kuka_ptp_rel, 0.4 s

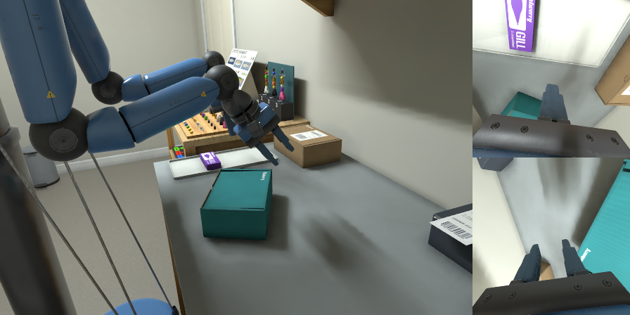R joints -7 -8 113 -9 -70 -76, 510 -195 159, 58 -7 -81, -80 9 -59, 40. L joints -8 7 97 15 -95 -84, 502 102 134, 12 -27 -95, 99 -6 14, 0. Torso joints 816. Base. Camera 152 -831 449, 33 87 -38, 92 -38 -6

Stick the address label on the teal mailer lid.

R: PTP_REL {A1 16.49, A2 2.07, A3 -7.40, A4 7.33, A5 13.62, A6 -15.03}
L: PTP_REL {A1 0.16, A2 0.02, A3 -0.08, A4 0.09, A5 0.02, A6 -0.15}
